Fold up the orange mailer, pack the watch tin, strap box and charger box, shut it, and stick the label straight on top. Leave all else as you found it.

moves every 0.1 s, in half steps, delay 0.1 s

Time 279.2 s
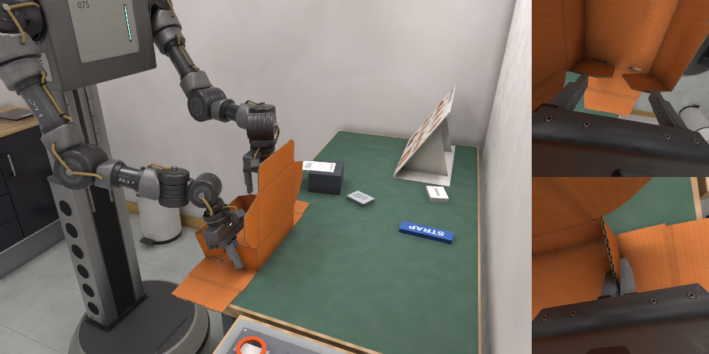C526 R479664457535592482455500411003e384600477 L496644513504600505411501547097e452588567

L508526494500498500471
L512528492
L511526493500498500486
L505526494
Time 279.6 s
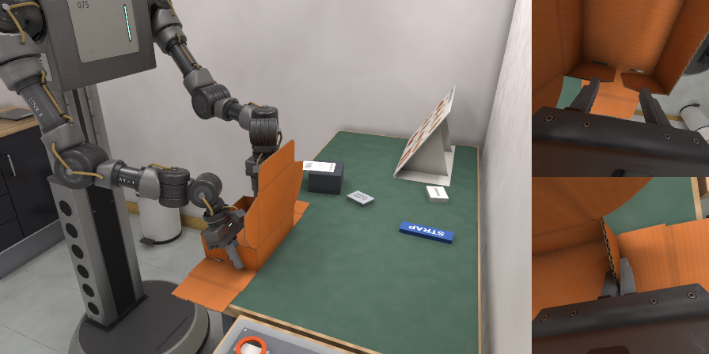C526 R479664457535592482455500411003e384600477 L497647513503600506412500547063e456586567

L502526491500500500496
L500530487
L497532485500500503505
L493534481
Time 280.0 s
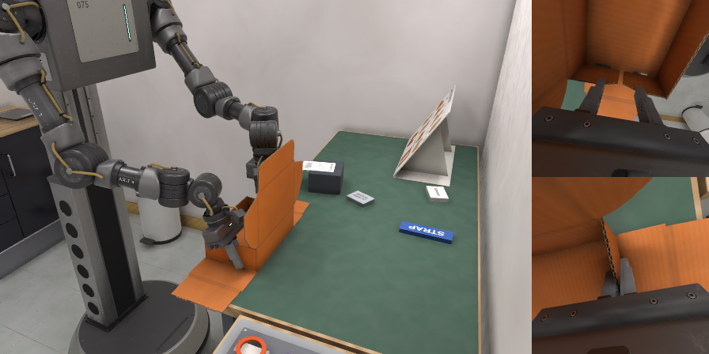C526 R479664457535592482455500411003e385600476 L498648511505600506412502547047e457585567

L490534475503500505510
L491538477
L493540481
L493538486
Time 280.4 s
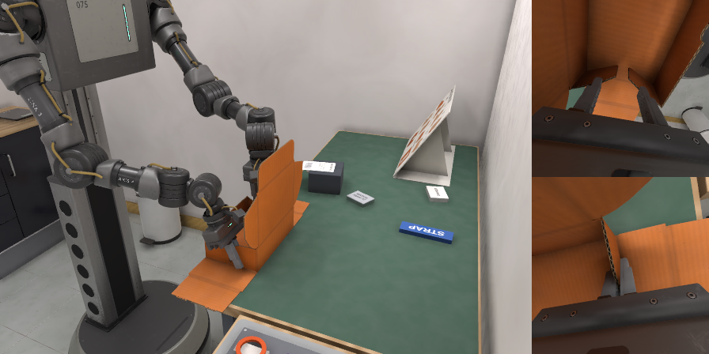C526 R479664457536592482455500411003e385600476 L496648507506600506412502547057e457583564

L496538489499500507500
hold
hold
hold
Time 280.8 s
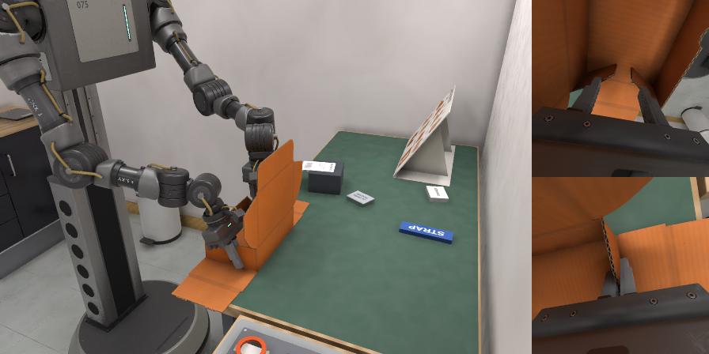C526 R479664457536591482455500411003e384600476 L496649506506600506411502546060e457582563

hold
R504518498502500504519
R504502498
R498472499
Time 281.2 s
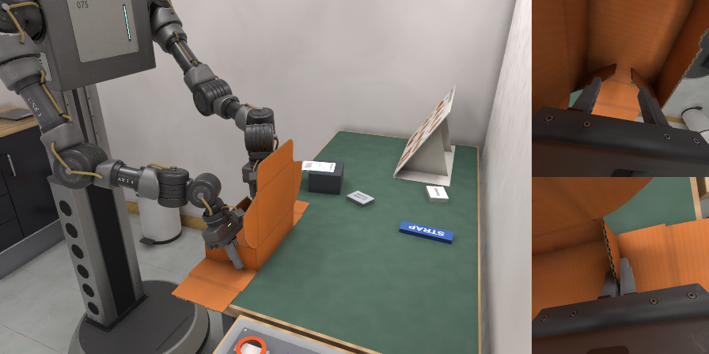C526 R479664457536591482455500411003e384600476 L496649506506600506411503546059e457583563

R494438500
R487422500
R483426496500500500490
R465446476495496488500
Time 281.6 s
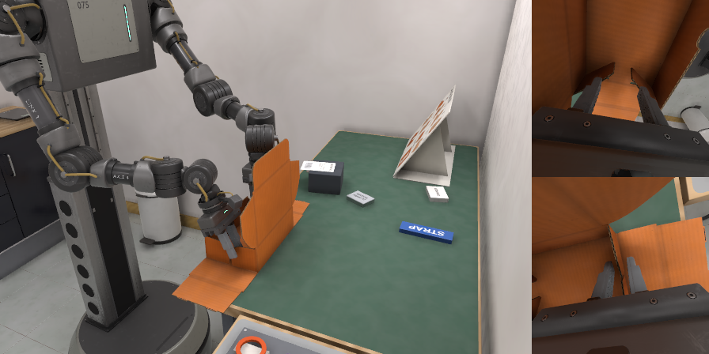C526 R476653457535592482455500411022e380602477 L496649505505600507412501547058e457582563

R440472459488492474478
R423490452485490466500
R416500460484490463500
R413516478485494466500e341506480
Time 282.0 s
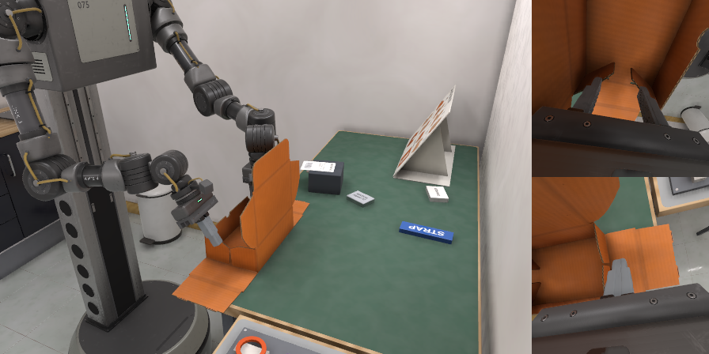C526 R466644453547585478458500409000e361607475 L496649505505600506412501547058e457582563

R415532498486496467500e349494489
R415548514488496468500
R419550520488498471500
R450534512492500482500
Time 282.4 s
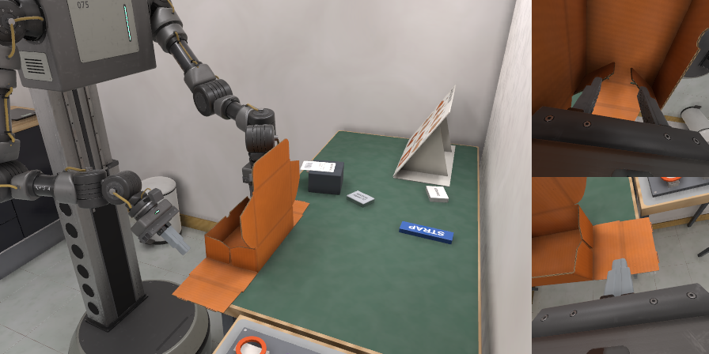C526 R445648451570566472463501407000e330607474 L496649505505600507412501547058e457582563

hold
hold
hold
hold
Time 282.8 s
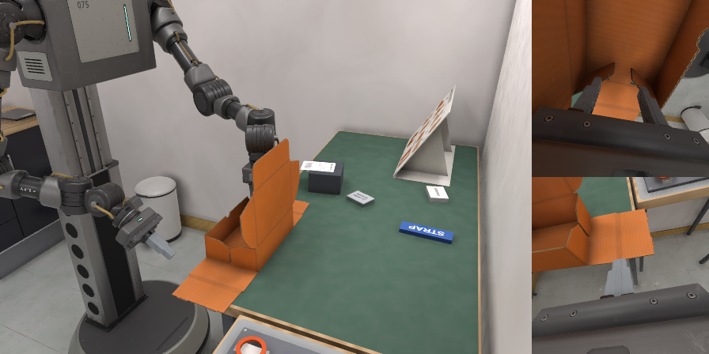C526 R437652453575559470463500407000e321606478 L496649505505600507412501547058e457582563

R505506497500500500500
R517484502502500504500
R535448511504498511500
R551422517507498516500
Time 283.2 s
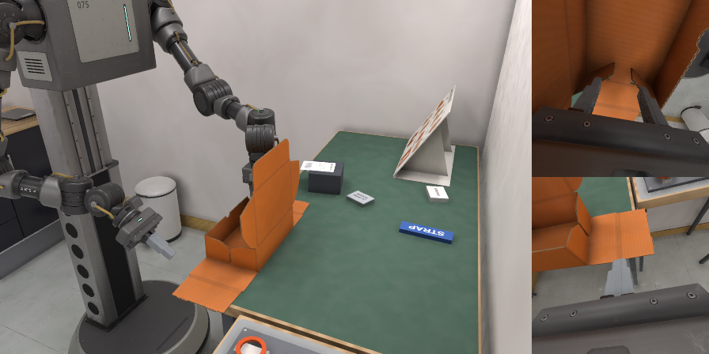C526 R438651453575560470463500407000e322606478 L496649505505600507412501547058e457582563

R558416521508498518500
R567430518507500516500
R578450514505500515500
R590478511505500512500
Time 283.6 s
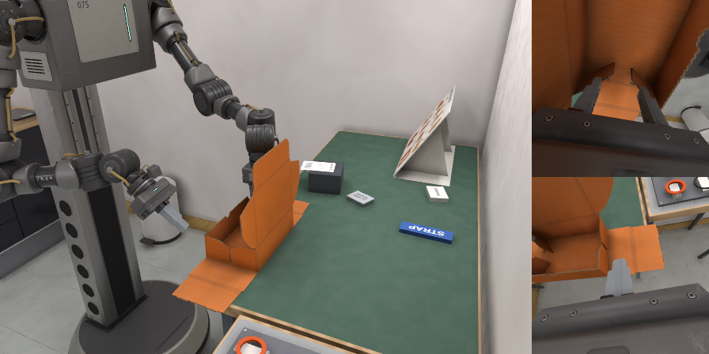C526 R448634458568569474464500407000e336608476 L496649505505600507412501547058e457582563

R601500508505500510500
R608514506503502508500
R608520503503502508500
R606518496503502508500
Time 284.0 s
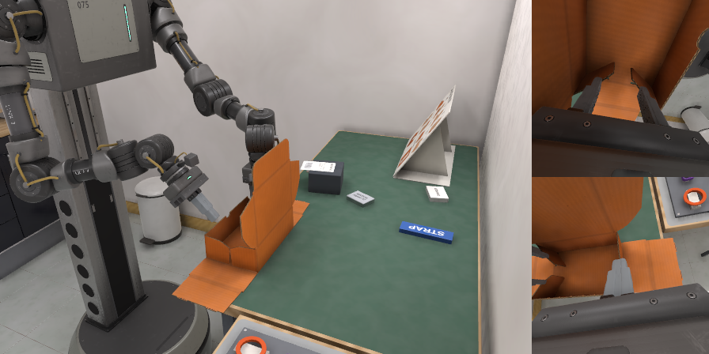C526 R465631460563574475463500407000e359608476 L496649505505600507412501547058e457582563

R600514488
R596510477
R590510469502500501500
R545506475
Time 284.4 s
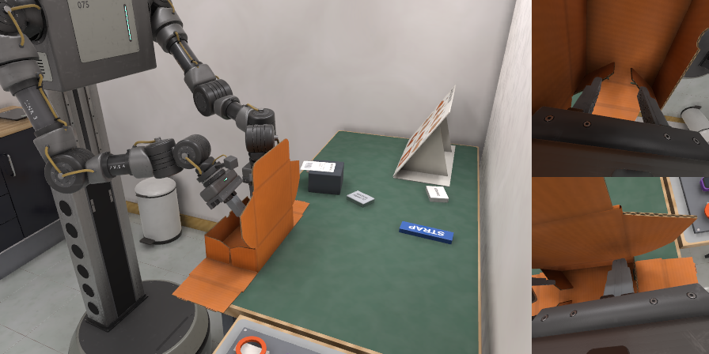C526 R485633460560577476462500407000e379603478 L496649505505600506412501547058e457582563

R467500493
R405498506
R385498512
R386500510
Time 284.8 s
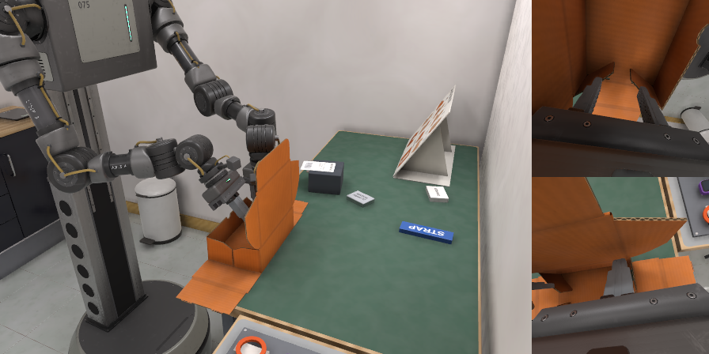C526 R484632458559577476462500407000e376604478 L496649505505600506412501547058e457582563

R389502510
R391508507
R395516502e389508500
R410536491497500495500
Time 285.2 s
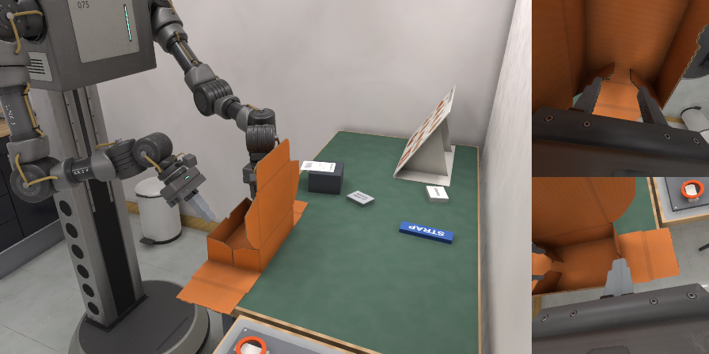C526 R462631460560577476462500407000e353609478 L496649505505600506412501547058e457582563

R430560477493498484500
R445584466489498472500
R456598459488498468500
R470580464490498475500
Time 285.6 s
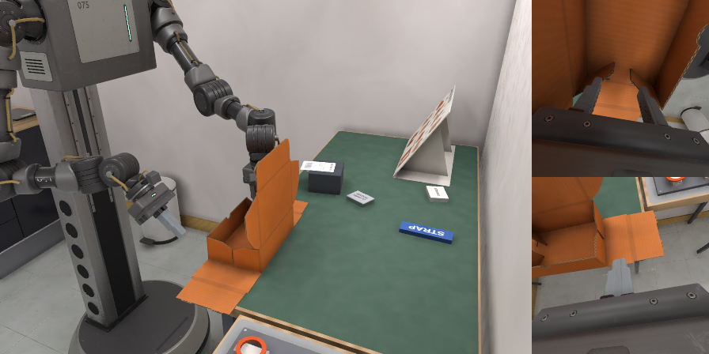C526 R444640458566571474463500407000e329608478 L496649505505600506412501547058e457582563

R488544480
hold
hold
hold
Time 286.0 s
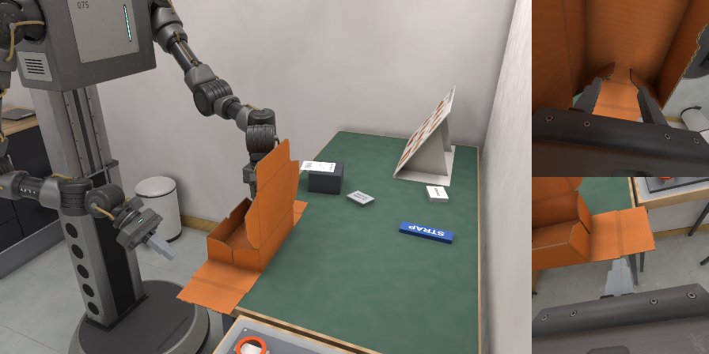C526 R438652452575559471464500407000e322606478 L496649505505600506412501547058e457582563

hold
hold
R505502497
hold
R505502497
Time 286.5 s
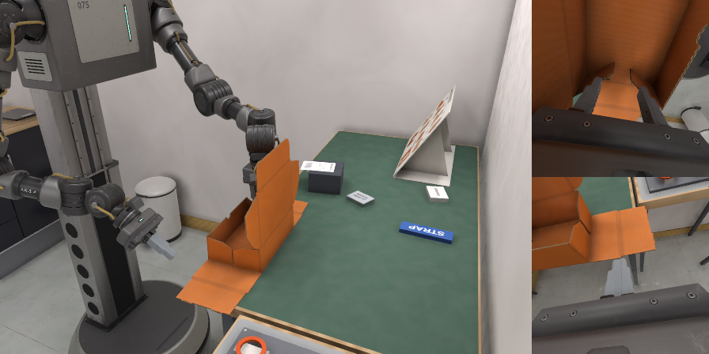C526 R438652452575559471464500407000e322606478 L496649505505600506412501547058e457582563

hold
hold
R530462508502498507500
R554420517505496512500
R567400520507496516500
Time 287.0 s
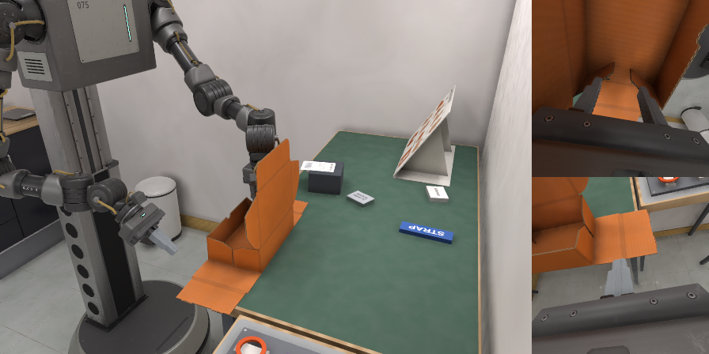C526 R441646454574561472465500406000e323607478 L496649505505600506412501547058e457582563

R570406520507496516500
R580416521505496515500
R588432523504498514500
R603450525505500512500
